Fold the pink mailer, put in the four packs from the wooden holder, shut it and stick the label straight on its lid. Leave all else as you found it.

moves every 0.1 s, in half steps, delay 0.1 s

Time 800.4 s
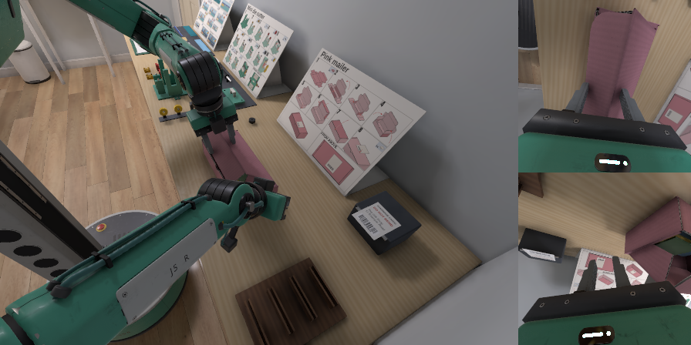C548 R523617338549569553415525546039e445548236 L481615376514599508586483547055e424568450

R545506565451446516500
R540512574444442517500
R532516583440440518500
R524516585440440518500
R505516586449446515500
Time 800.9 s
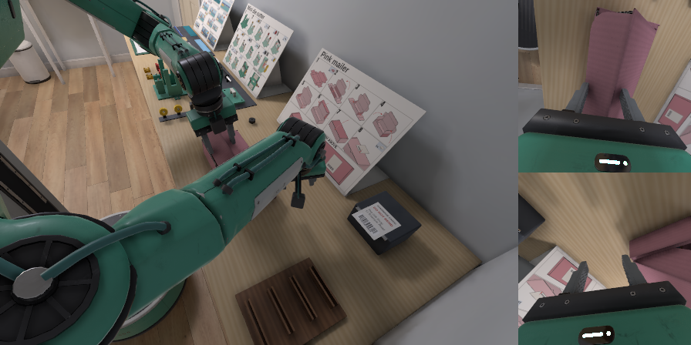C548 R535621355514595529403519487060e471548267 L481615376514599508587483547055e424568450

R487520583457456511500
R470524580473474505500
R462524577488490500500
R456526576e498514567
R457526574500500500500
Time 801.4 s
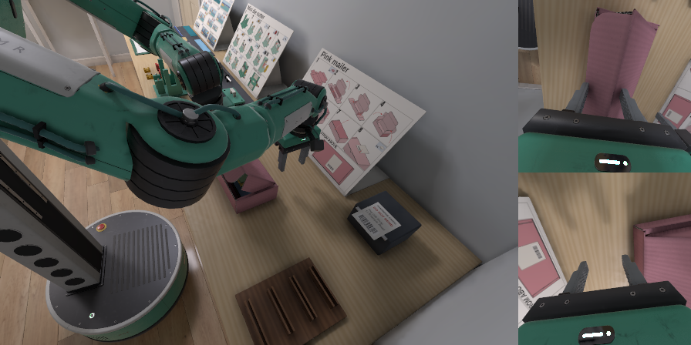C548 R531627377500600500412500452060e480549301 L481615376514599508586483547055e424568450

R464518565
R474514546
R484506524
hold
hold
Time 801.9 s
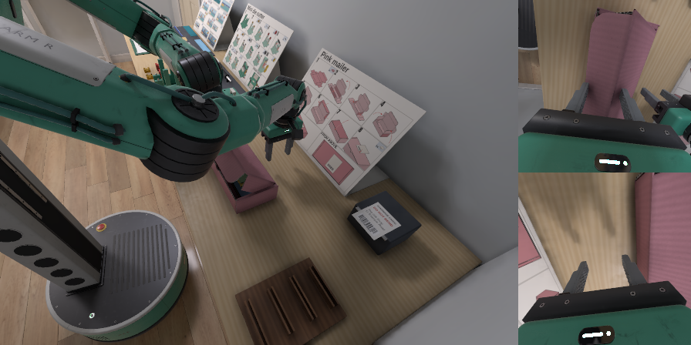C548 R524632391500600500412500452060e479552313 L481615376514599508586483547055e424568450

hold
R498498502
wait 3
R500498502
hold
R498498500
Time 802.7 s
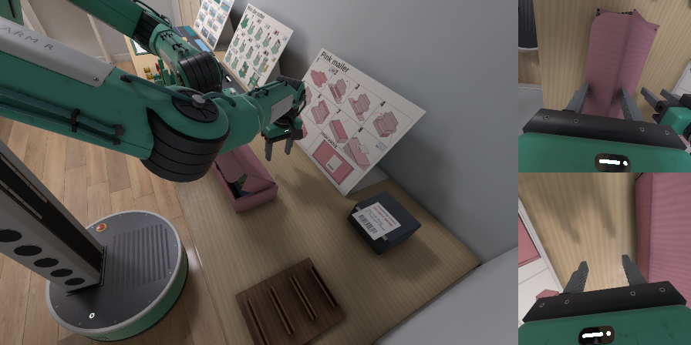C548 R524632391500600500412500452060e479552313 L481615376514599508586483547055e424568450

hold
R490500500
R474504499
R462508495 L502500502500500500504
R469506493 L509506506500500498500
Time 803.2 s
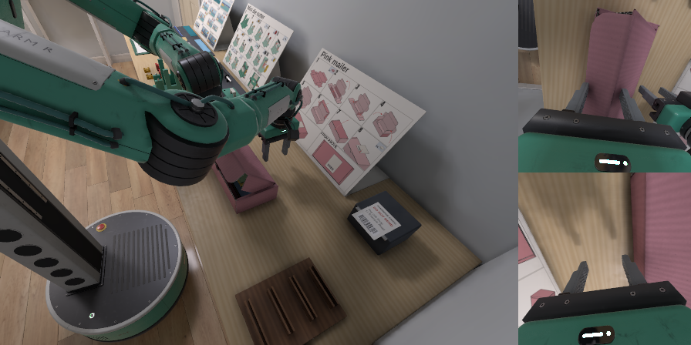C548 R520633391500600500412500452060e479553312 L481615376514599508587483547057e424568450

R479504492 L517512509503500494500
L516518511509500485500
L515522509509500483500
L513526508503500492500
L511528508498500502503
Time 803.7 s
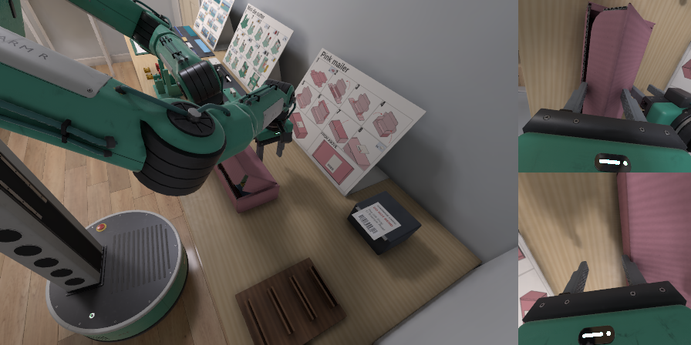C548 R517634390500600500412500452060e478554308 L485619378522597513585475546060e424568450

L507528507497500508500
L503528505494500511500
L500524502494500509497
L490522498494500509500
L487524496494500511500
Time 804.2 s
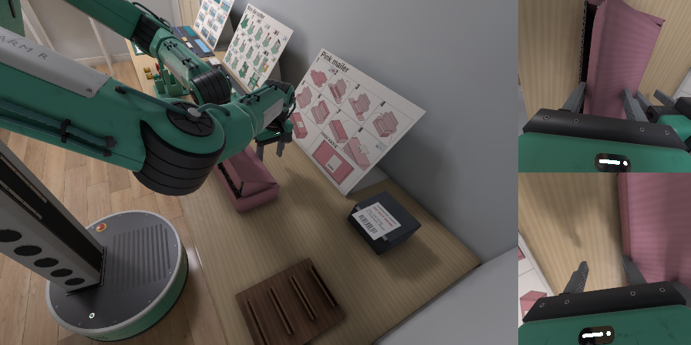C548 R517634390500600500412500452060e478554308 L486625379516598509586482547063e423570449

L485524495493500515509
L483524493493500515500
L483524493494500511505
L485524493
L487522496
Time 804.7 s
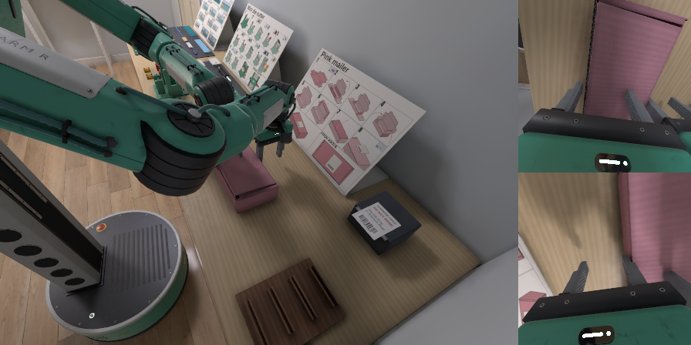C548 R517634390500600500412500452060e478554308 L484630377507600504588492548075e422572447

L489522496
R510488500500500500470 L490522498
R538466501 L490526498
R560440492 L492528499
R560418472 L490528498
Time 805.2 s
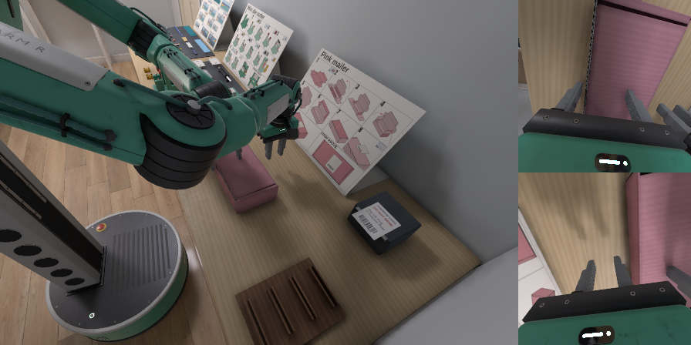C548 R522629390500600500412500452030e479552310 L483631377510599505587489548076e421573447

R554410447506500489500e519452438 L490516498
R548418421518500467500 L490488498496500511500
R542438400528500446500 L493454503496500513500e514480511
R538456387533502437500 L503420517494500511500
R536468387536502435500 L510410536495500507460
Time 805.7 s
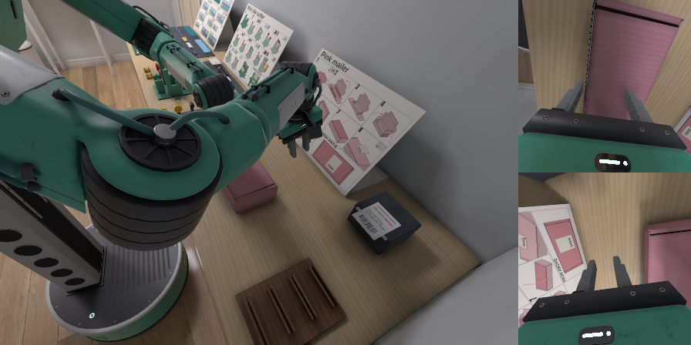C548 R537610370528595514416531455030e480542285 L483626377505600504588494548074e422572448

R536476387534500433500 L516422558497500508460
R535478390534500435500 L521438565497500506460
R532482400530500442500 L518460548497500504460
R530484408528500446500 L511474532499500504471
R524486419524498454500 L505484519
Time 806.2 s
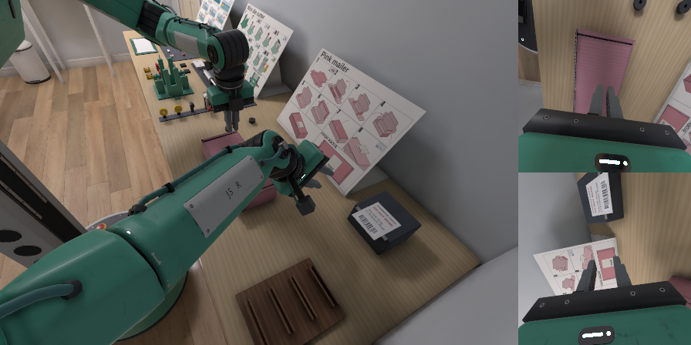C548 R547603341573557537450582474030e459544248 L488609390501600501588499548000e425564458

R518490432521498461500
R518490442518500465500
R518492444518502467500
R516494442512502476500e429582514
R512498441506502487500e452552510 L498498502
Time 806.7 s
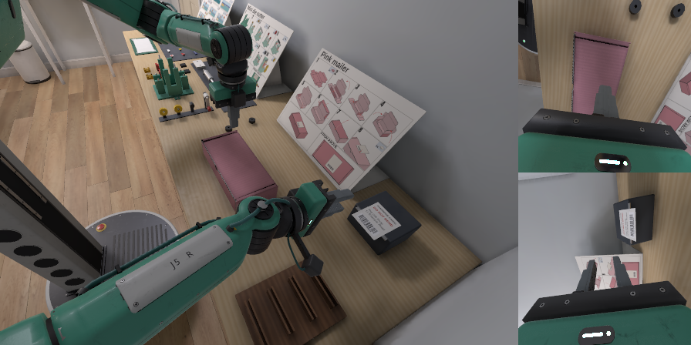C548 R553600324587522545480598490030e439561240 L489608392500600501588500548000e425563459

R509496461e472530509
R503500484e488518508
R498498498500500498500e499510508
Re501506504
hold
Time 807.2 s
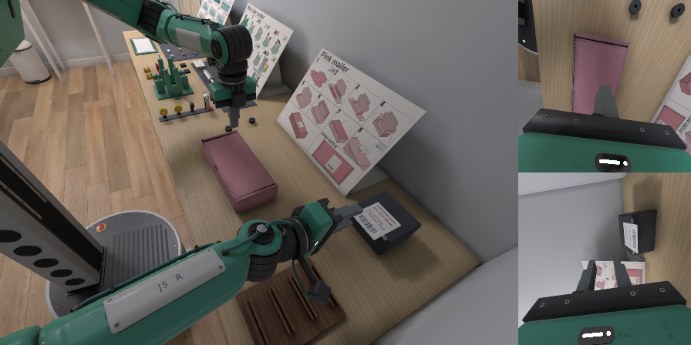C548 R555599316588517545485598492030e431568241 L489608392500600501588500548000e425563459

R498498502
R505520505
R514550511
R522568516
R527570519
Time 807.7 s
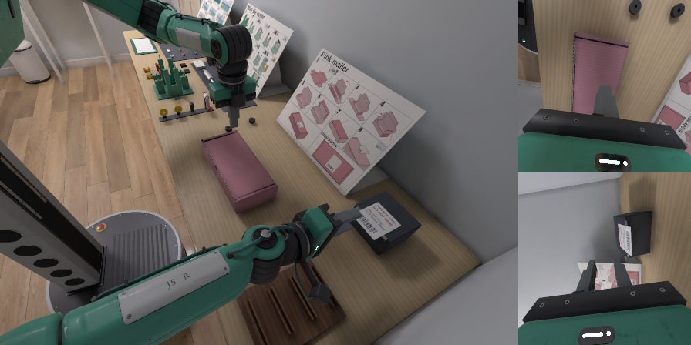C548 R558606318588517545485599492030e430574246 L489608392500600501588500548000e425563459

R535564522
R542556526
R546542528
R544528526
R535516520
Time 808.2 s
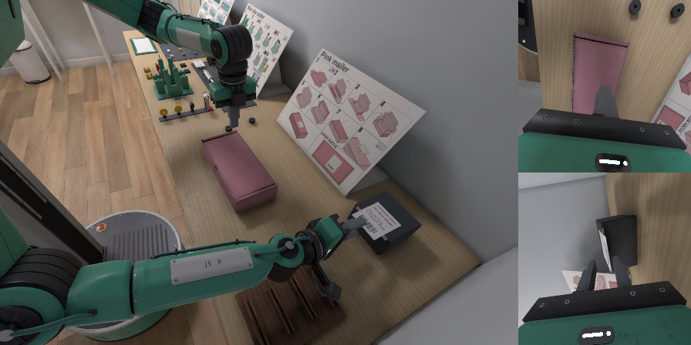C548 R569622324588517545485599492030e431591273 L489608392500600501588500548000e425563459

R524508514
R511502508
R504496503
hold
R498496500500500500470
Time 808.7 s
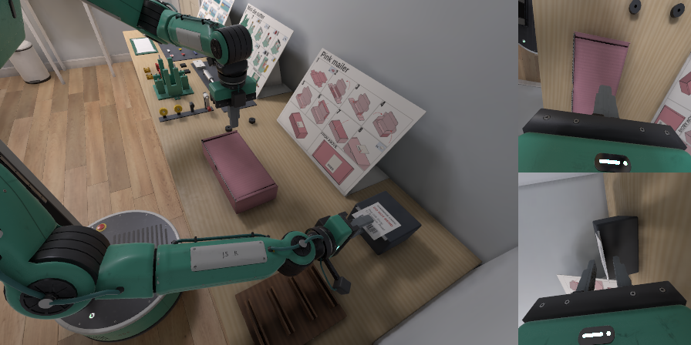C548 R574624327588517545485599492030e437592283 L489608392500600501588500548000e425563458

hold
hold
hold
hold
hold
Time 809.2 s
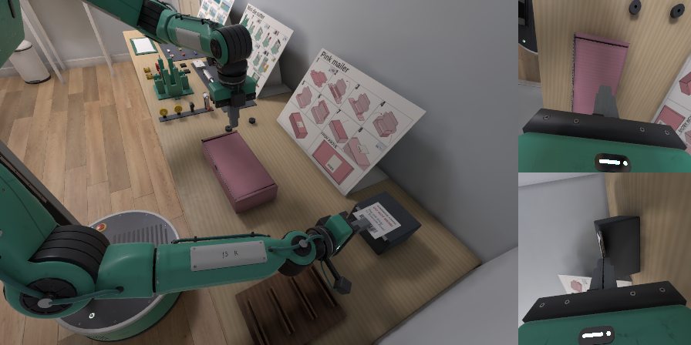C548 R574623327588516545485599492000e437592283 L488608392500600501588500548000e425563458

R490498498
R483494493
R472484487
R460474483
R457460480500500500500
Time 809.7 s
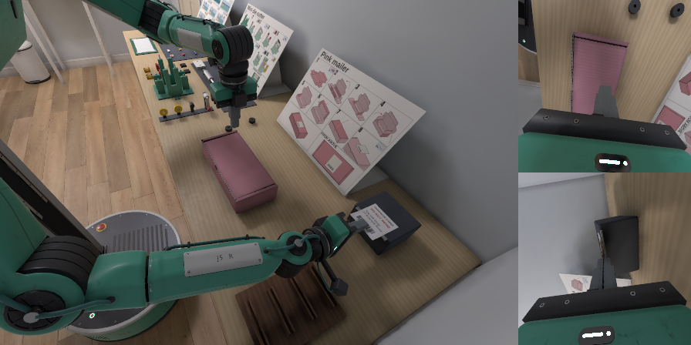C548 R571622325588517545485599492000e435592278 L489608392500600501588500548000e425563459

R453456478
R443450476
R430448484
R410460513
R395478544e471468446
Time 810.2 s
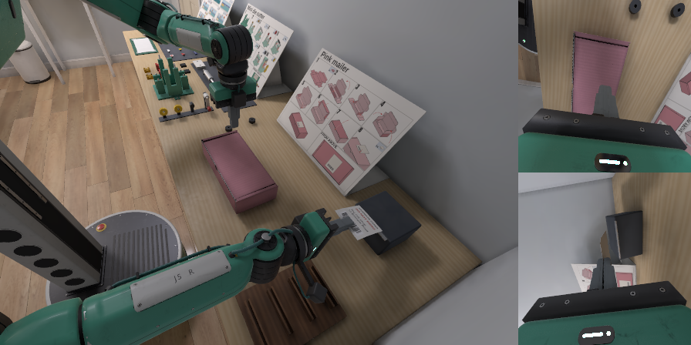C548 R555610319588518545484598492000e428581252 L489608392500600501588500548000e425563458

R391492566e471488470
R396498573500498498500e471504489
R395502575
R395502575
R395502575
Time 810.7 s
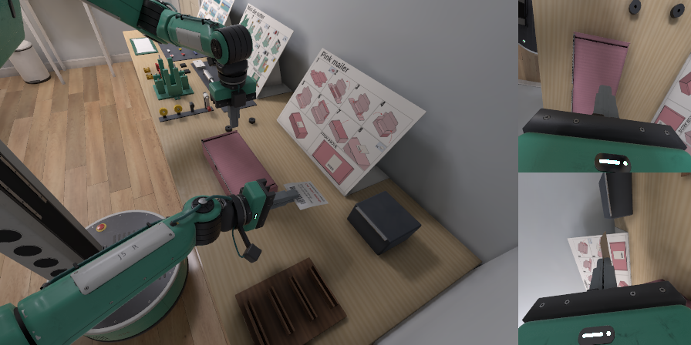C548 R527610337587518545484598492000e420577243 L489608392500600501588500548000e425563459

R395502577500498500500
R397504575
R401508578500498498500e463540536
R408520585e465546551
R422528588500498500500e465550563
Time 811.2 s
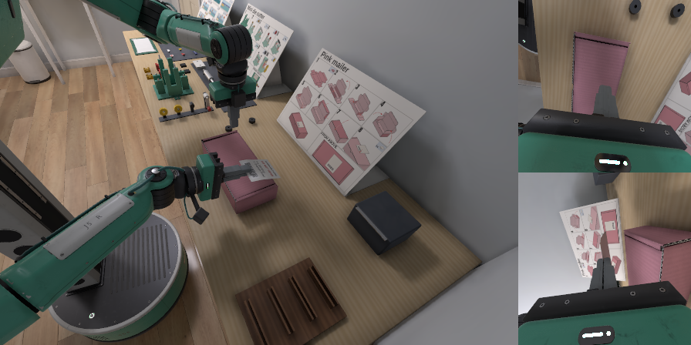C548 R498613360587517546485599492000e408588253 L489608392500600501588500548000e425563458

R442530573e472544558
R464524553e482530544
R483512527
R492502509
hold
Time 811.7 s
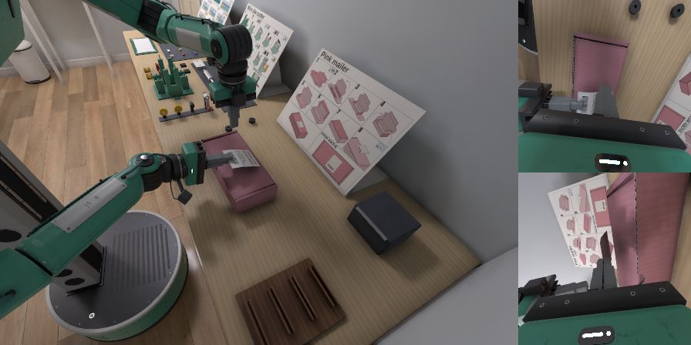C548 R489618372587517546485598492000e403595262 L489608392500600501588500548000e425563458

hold
hold
hold
R495510503500498500500 L513512486
R491522505 L528526466498500500500
R489526502 L537536454
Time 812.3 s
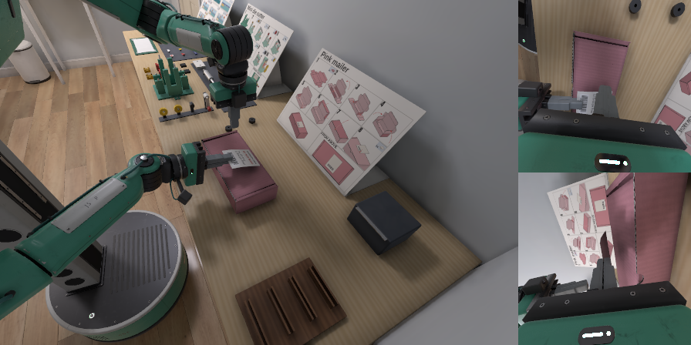C548 R489619372587518547485598492000e403595262 L490609391500600501588500548000e426563457

R492522499 L539542452
R494516499 L536550458
R496510499 L528556466498500498500
R496504501 L513552482
L503540496
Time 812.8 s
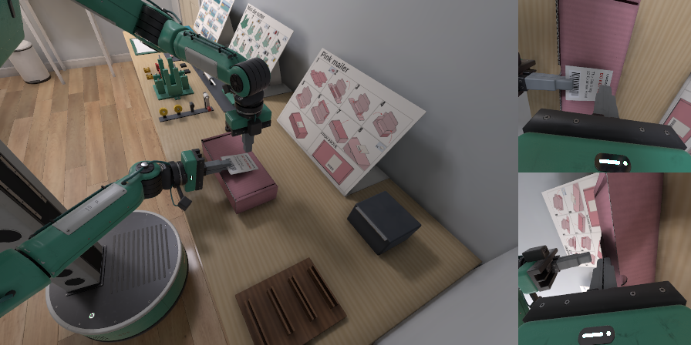C548 R488625372586518547485598492000e400596263 L500624378499600500588501548000e430564439

L499532504
L498528502
L498520500
R498498500500498498514 L498514502
R498496502 L498514502
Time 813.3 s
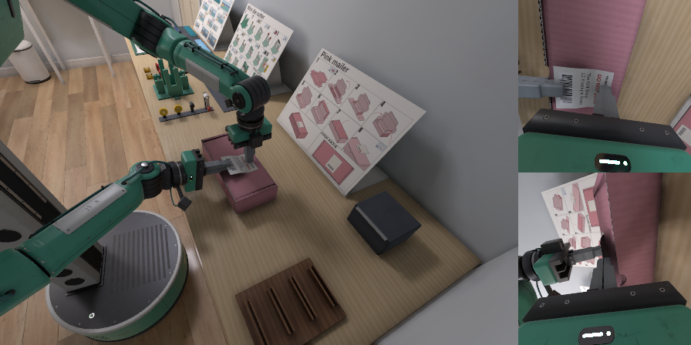C548 R488625372586518547485598492000e400596264 L500630378500600500588500548000e429565437

R496494499500500500500
R488496486
R483496471 L496512501500500500512
R489490449 L492494499
R500484433 L485474495500500500519
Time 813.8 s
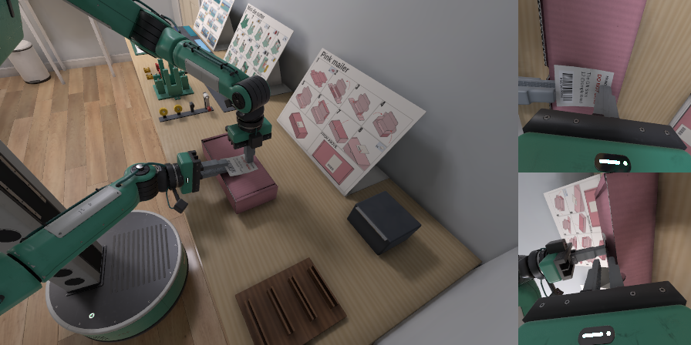C548 R486624369586517547485599492014e399595260 L500630378500600500588500548003e429565437

R509476435 L466466484e499498518
R514474442 L448474475
R521470441e519456449 L453498480
R524466435500500500536 L470516487
R530464432 L487528494
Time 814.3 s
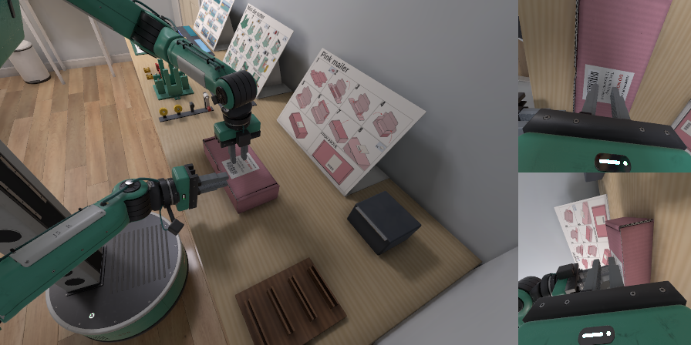C548 R489618351586517548485599492014e400584245 L492626374501600500588499548022e427567441

R532462435 L496532499
R532460435 L498524502
R529460438 L496518501
R525470452
R518480467e514466476
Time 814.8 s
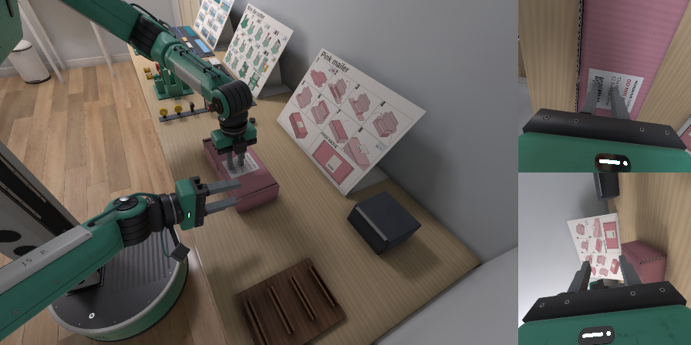C548 R497608333586517548485598492050e404569231 L490630373501600500588499548022e426569440

R509490483
R503496496
hold
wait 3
R500498500
R502498500
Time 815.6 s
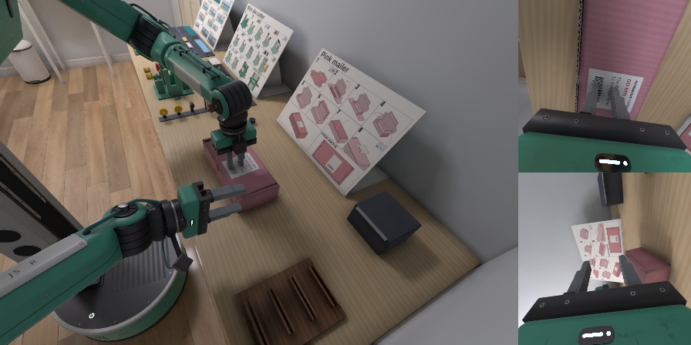C548 R499606329586517548485599492050e406564228 L490630373502600500588498548022e426569440

hold
hold
hold
L495482505
L490448512497500504540
L473426538498500502540
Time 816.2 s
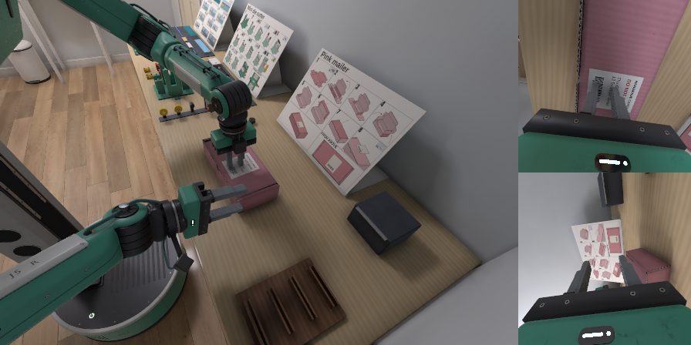C548 R500606328586517548485598492050e406564228 L490629373501600500588499548022e426569441

R494496501 L452430567500500500540
L438444587500500500532
L435456592500500502500
L437462594
L437462594
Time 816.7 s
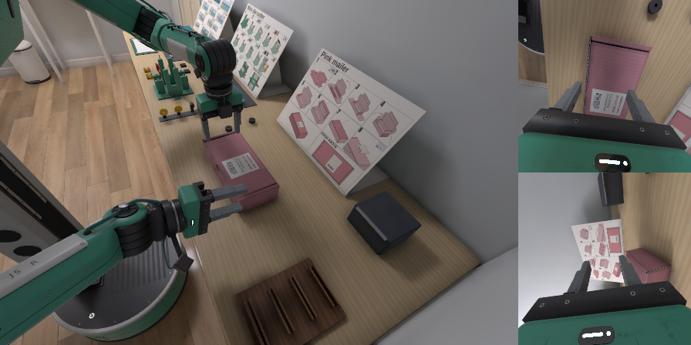C548 R500606329586517548485599492050e406564228 L479613390501600499588499548080e419568462

L437462594e449486593
L437464593e448480588
L448470574e461472574
L462478552e477464559
L481488527e492474533
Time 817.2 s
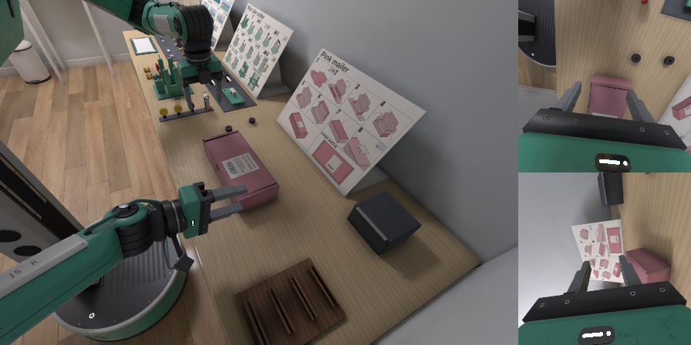C548 R500606329586517548485599492050e406564228 L464604414501600499588500548080e406564485

hold
hold
L498498502
hold
hold
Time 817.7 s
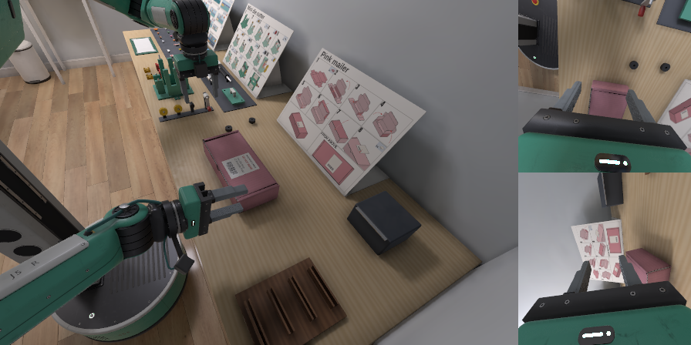C548 R500606328586517548485599492050e406564228 L462602417500600500588500548080e405561489

hold
hold
hold
hold
hold
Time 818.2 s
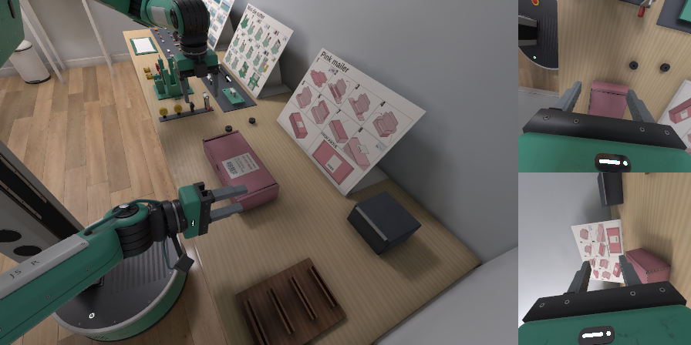C548 R500606328586517548485598492050e406564228 L462602417500600500588500548080e405561489

hold
hold
hold
hold
hold
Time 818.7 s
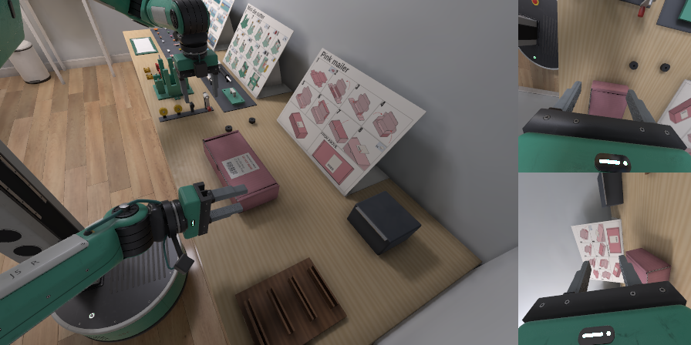C548 R500606328586517548485598492050e406564228 L462602417500600500588500548080e405561489

done
